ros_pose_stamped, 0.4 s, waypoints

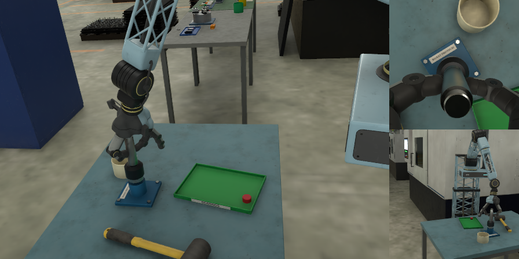R 779 25 1015, 29 -13 -95, -34 -94 2, 23, tips 0 -24 157, 30 99 175, 0 22 159, -30 97 176. Camera 170 774 1591, 40 -78 -48, -91 -41 -9
pose: {position: {x: 0.7786, y: 0.0250, z: 1.0149}, orientation: {x: 0.972, y: -0.168, z: 0.158, w: 0.039}}
gripper: {position: 0.0226}
thumb: {thumb_x: 0.0000, thumb_y: -0.0241, thumb_z: 0.1570}
index: {index_x: 0.0303, index_y: 0.0994, index_z: 0.1749}
middle: {middle_x: 0.0000, middle_y: 0.0218, middle_z: 0.1592}
ring: {ring_x: -0.0303, ring_y: 0.0968, ring_z: 0.1758}

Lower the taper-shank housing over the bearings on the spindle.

pose: {position: {x: 0.7810, y: 0.0242, z: 1.0114}, orientation: {x: 0.975, y: -0.168, z: 0.137, w: 0.037}}
gripper: {position: 0.0075}
thumb: {thumb_x: 0.0000, thumb_y: -0.0097, thumb_z: 0.1499}
index: {index_x: 0.0303, index_y: 0.0992, index_z: 0.1750}
middle: {middle_x: 0.0000, middle_y: -0.0022, middle_z: 0.1471}
ring: {ring_x: -0.0303, ring_y: 0.0965, ring_z: 0.1760}
